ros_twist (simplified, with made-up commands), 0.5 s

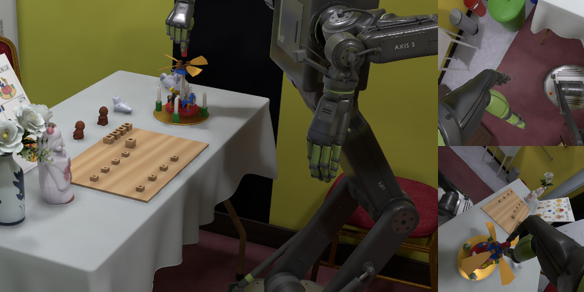R 262 -496 974, 1 -2 -100, 44 90 -1, 6, tips 18 28 125, 17 53 126, 6 45 63, -10 43 56, -22 42 51. L 139 429 1030, -46 -32 -83, -68 -47 56, 96, tips 15 12 123, 21 -106 124, 4 -106 125, -13 -107 122, -28 -104 102. Base. Camera 721 1685 1635, -24 -88 -41, -97 24 6

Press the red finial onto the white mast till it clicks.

right_twist: {linear: {x: -0.002, y: -0.008, z: -0.021}, angular: {x: -0.01, y: 0.00, z: -0.02}}
right_gripper: {position: 0.000}
right_thumb: {thumb_x: 0.000, thumb_y: 0.000, thumb_z: 0.000}
right_index: {index_x: -0.001, index_y: 0.007, index_z: 0.003}
right_middle: {middle_x: 0.000, middle_y: 0.000, middle_z: 0.000}
right_ring: {ring_x: 0.000, ring_y: 0.000, ring_z: 0.000}
right_little: {little_x: 0.000, little_y: 0.000, little_z: 0.000}
left_twist: {linear: {x: 0.001, y: 0.000, z: 0.000}, angular: {x: 0.00, y: 0.00, z: 0.00}}
left_gripper: {position: 0.096}
left_thumb: {thumb_x: 0.000, thumb_y: 0.000, thumb_z: 0.000}
left_index: {index_x: 0.000, index_y: 0.000, index_z: 0.000}
left_middle: {middle_x: 0.000, middle_y: 0.000, middle_z: 0.000}
left_ring: {ring_x: 0.000, ring_y: 0.000, ring_z: 0.000}
left_little: {little_x: 0.000, little_y: 0.000, little_z: 0.000}
cmd_vel: {linear: {x: 0.000, y: 0.000}, angular: {z: 0.000}}
